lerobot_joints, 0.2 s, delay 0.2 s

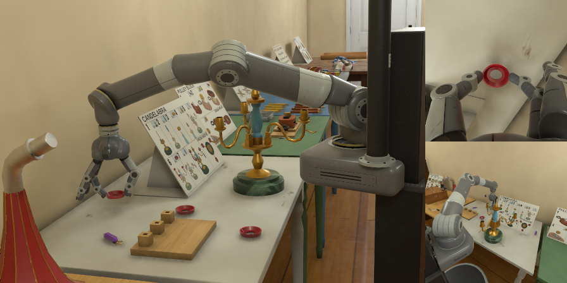R joints -52 63 -45 60 18 84 -47, 670 372 862, 0 0 -100, 82 57 0, 51, tips 0 -39 176, 30 100 175, 0 36 178, -30 99 175. Torso joints 704. Base. Camera -502 1434 1374, 58 -78 -24, -81 -59 -5
{"j1.pos": -52.4, "j2.pos": 63.4, "j3.pos": -45.3, "j4.pos": 60.1, "j5.pos": 17.8, "j6.pos": 84.3, "j7.pos": -47.3, "grip.pos": 34, "thumb_x.pos": 0.0, "thumb_y.pos": -39.0, "thumb_z.pos": 175.8, "index_x.pos": 30.3, "index_y.pos": 100.1, "index_z.pos": 174.6, "middle_x.pos": 0.0, "middle_y.pos": 35.7, "middle_z.pos": 177.7, "ring_x.pos": -30.3, "ring_y.pos": 98.5, "ring_z.pos": 175.3, "t1.pos": 704.5, "forward.pos": 0.0, "left.pos": 0.0, "turn_left.pos": 0.0}

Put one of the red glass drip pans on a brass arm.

{"j1.pos": -57.8, "j2.pos": 51.1, "j3.pos": -49.0, "j4.pos": 71.5, "j5.pos": 11.8, "j6.pos": 87.6, "j7.pos": -55.2, "grip.pos": 24, "thumb_x.pos": 0.0, "thumb_y.pos": -29.1, "thumb_z.pos": 173.8, "index_x.pos": 30.3, "index_y.pos": 99.5, "index_z.pos": 174.9, "middle_x.pos": 0.0, "middle_y.pos": 21.1, "middle_z.pos": 174.6, "ring_x.pos": -30.3, "ring_y.pos": 98.2, "ring_z.pos": 174.5, "t1.pos": 704.9, "forward.pos": 0.0, "left.pos": 0.0, "turn_left.pos": 0.0}
